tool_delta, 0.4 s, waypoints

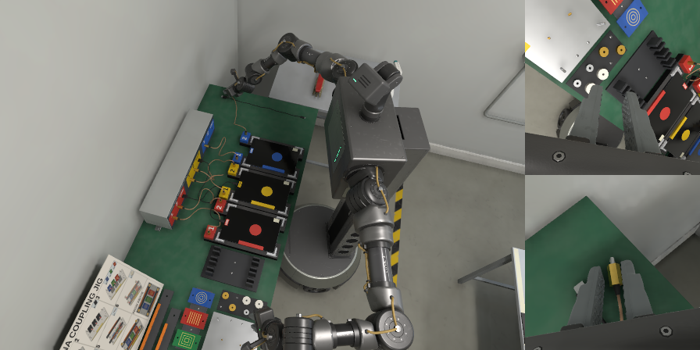R -127 1451 1406, -51 71 48, 69 0 73, 19. L 32 1191 169, -35 88 33, -23 -42 88, 22. Base. Camera 1475, 4 86 51, 100 -5 0

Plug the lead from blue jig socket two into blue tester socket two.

R494500506 L500500500 B500500500
